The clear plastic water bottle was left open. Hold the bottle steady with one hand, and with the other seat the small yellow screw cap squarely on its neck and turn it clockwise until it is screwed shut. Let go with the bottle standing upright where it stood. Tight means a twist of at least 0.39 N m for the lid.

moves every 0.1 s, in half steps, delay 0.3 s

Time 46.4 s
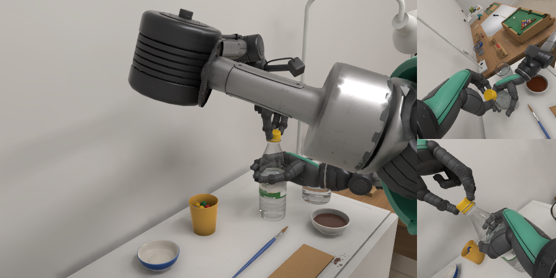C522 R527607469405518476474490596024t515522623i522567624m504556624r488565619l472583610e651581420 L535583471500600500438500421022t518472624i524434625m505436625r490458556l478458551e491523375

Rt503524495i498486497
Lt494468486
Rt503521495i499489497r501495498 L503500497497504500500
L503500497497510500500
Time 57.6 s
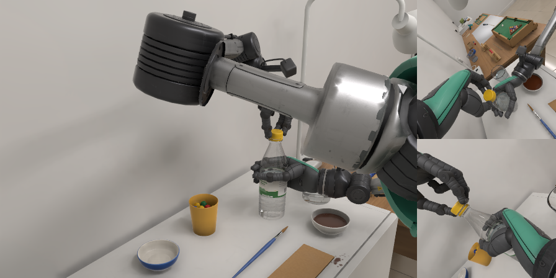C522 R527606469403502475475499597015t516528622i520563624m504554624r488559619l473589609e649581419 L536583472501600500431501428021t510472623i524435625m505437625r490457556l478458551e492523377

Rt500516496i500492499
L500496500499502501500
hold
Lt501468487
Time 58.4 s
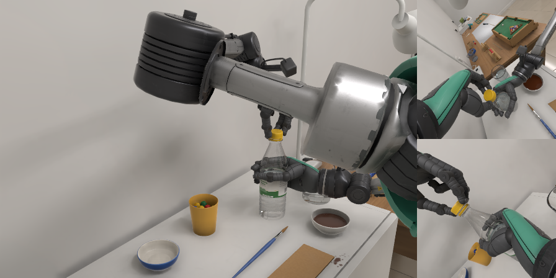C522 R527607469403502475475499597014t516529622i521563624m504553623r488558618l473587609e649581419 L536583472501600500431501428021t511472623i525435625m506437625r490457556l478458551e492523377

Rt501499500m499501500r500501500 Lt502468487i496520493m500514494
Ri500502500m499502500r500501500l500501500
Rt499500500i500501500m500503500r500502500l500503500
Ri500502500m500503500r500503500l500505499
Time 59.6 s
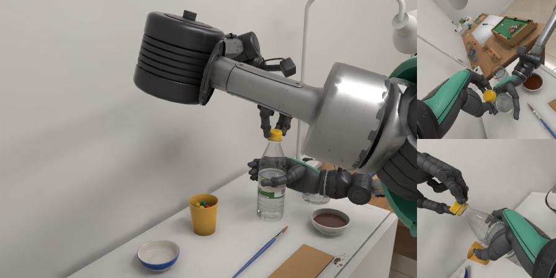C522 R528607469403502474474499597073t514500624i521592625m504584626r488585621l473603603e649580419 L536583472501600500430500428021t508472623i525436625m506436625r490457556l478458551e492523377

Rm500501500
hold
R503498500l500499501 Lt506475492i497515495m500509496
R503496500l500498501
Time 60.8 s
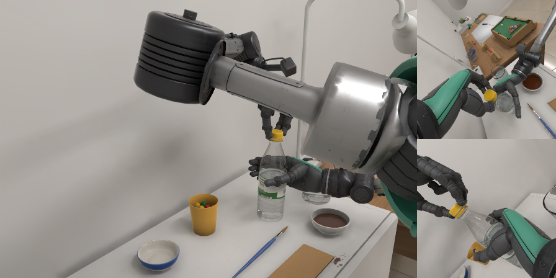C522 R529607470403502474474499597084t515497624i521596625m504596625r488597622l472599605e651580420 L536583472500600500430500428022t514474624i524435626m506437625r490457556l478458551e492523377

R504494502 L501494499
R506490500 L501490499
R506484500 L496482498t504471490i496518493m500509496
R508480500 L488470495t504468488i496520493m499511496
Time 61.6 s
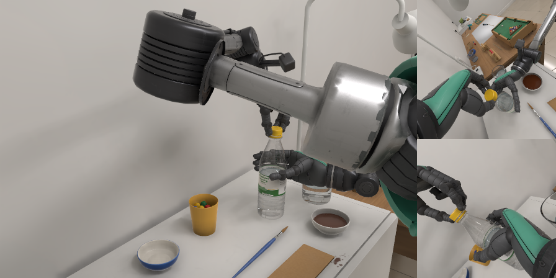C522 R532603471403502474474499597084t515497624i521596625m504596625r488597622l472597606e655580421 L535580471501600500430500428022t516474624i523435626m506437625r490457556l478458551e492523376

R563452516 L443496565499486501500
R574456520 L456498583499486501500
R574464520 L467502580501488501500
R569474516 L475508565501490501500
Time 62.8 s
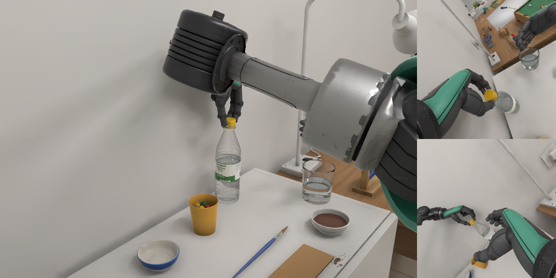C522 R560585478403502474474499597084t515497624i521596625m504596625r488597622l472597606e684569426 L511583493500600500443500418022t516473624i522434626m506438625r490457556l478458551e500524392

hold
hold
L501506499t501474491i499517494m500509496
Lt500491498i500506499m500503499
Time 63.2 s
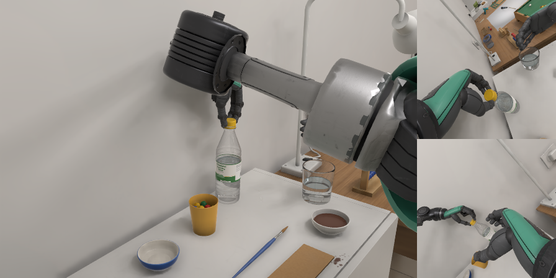C522 R560585478403502474474499597084t515497624i521596625m504596625r488597622l472597606e684568427 L511583493500600500444500417022t516473624i522434626m506438625r490457556l478458551e500525392

Lt500501500i500499500m500499500
L499504499t500501500i499498500m500499500
Lt500501500i499498500m500498500
Lt500501500i499498500m500497500
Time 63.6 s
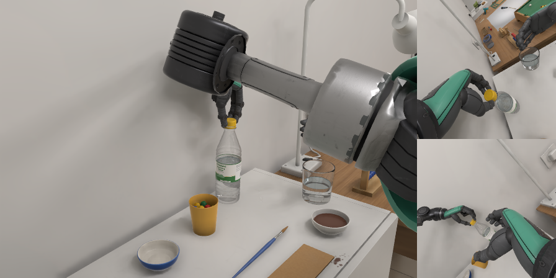C522 R560585478403502474474499597084t515497624i521596625m504596625r488597622l472597606e684568427 L511583493500600500444500417022t515474624i523434626m505438625r490457556l478458551e500524392

Lt500504499i500495499m500492500r500501501l500501501
Lt500508499i501491499m501488500r500501502
Lt500506500i501494500m501491500r500502506l501502505
Lt500503500i501497500r500501504l501501504
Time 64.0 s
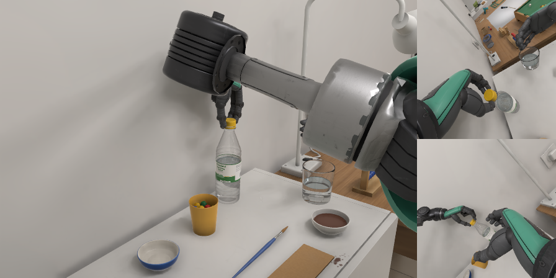C522 R560585478403502474474499597084t515497624i521596625m504596625r488597622l472597606e684569427 L511583493500600500444500417027t516476625i522432626m505435625r490457556l478458551e500525392

Li501500500r500501507l501501506
Lt500499500r500501505
L500496500r500502503l501501504
L500492500r500500502l500500502
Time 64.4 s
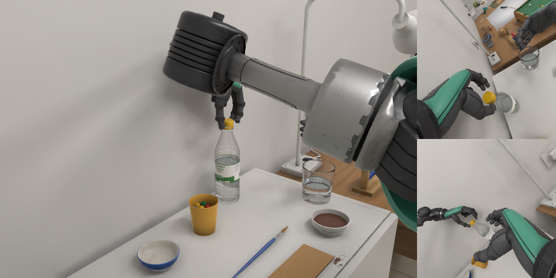C522 R560585478403502474474499597084t515497624i521596625m504596625r488597622l472597606e684569427 L511584493500600500443500418043t515483624i523424625m506425625r490459560l478460555e500525392

L501488499r500500501
L501474499
L504456496
L515438487
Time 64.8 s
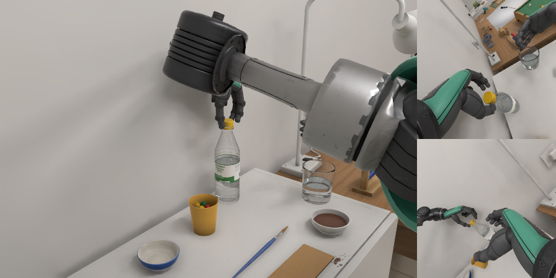C522 R560585478403502474474499597084t515497624i521596625m504596625r488597622l472597606e684568427 L511583493500600500443500417042t515482624i523425625m506425625r490460565l479461559e500524392

L525432477
L528436475
L527448476
L518472484
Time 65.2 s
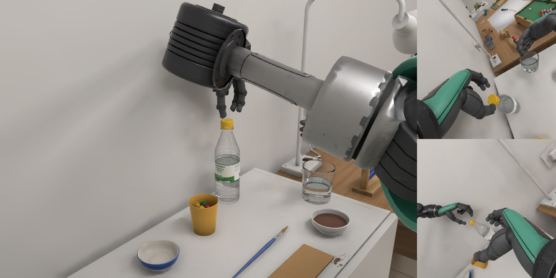C522 R560585478403502474474499597084t515497624i521596625m504596625r488597622l472597606e684568427 L512574492500600500443500418042t515482624i523425625m506425625r490460566l478461559e500521390

hold
L500500500
hold
hold
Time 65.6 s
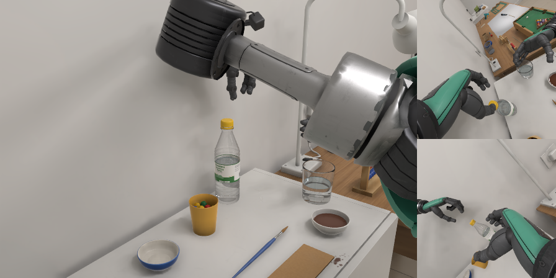C522 R560585478403502474474499597084t515497624i521596625m504596625r488597622l472597606e684568427 L518564487499600500443500418042t515482624i524425625m506425625r490460566l478461559e498517385

hold
hold
hold
hold
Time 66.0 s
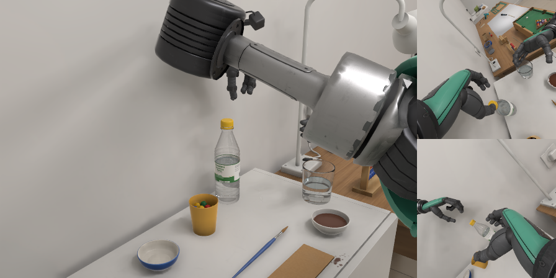C522 R560585478403502474474499597084t515497624i521596625m504596625r488597622l472597606e684568427 L518564487500600500443500418042t515482624i523425625m506425625r490460566l478461559e498517386

hold
hold
hold
hold
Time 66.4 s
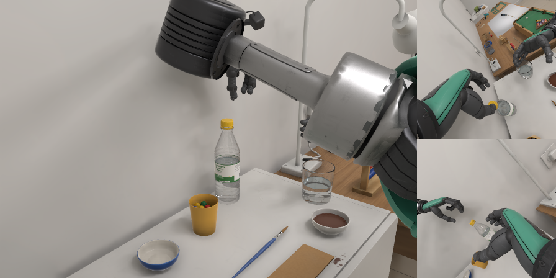C522 R560585478403502474474499597084t515497624i521596625m504596625r488597622l472597606e684568427 L518564487500600500443500418042t515482624i523425625m506425625r490460566l478461559e498517386

hold
hold
hold
hold
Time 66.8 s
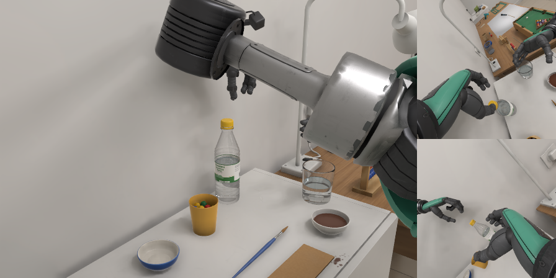C522 R560585478403502474474499597084t515497624i521596625m504596625r488597622l472597606e684568427 L518564487500600500443500418042t515482624i523425625m506425625r490460566l478461559e498517386

done
